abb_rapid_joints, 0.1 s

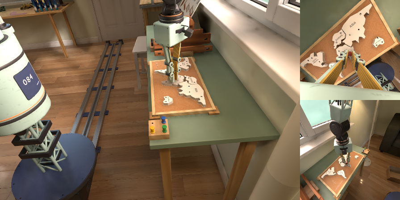R joints -3 52 112 0 15 49, 739 41 58, 0 0 -100, -72 -69 0, 14. Torso joints 168. Camera 660 -680 504, -4 78 -62, 99 -3 -10
MoveAbsJ [-3.3,52.3,112.4,0.2,15.2,49.3], vmax, fine, tool0;
g_MoveTo 13.6;
Set_torso [168.1];

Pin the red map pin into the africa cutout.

MoveAbsJ [-3.3,52.3,112.4,0.2,15.3,49.3], vmax, fine, tool0;
g_MoveTo 27.9;
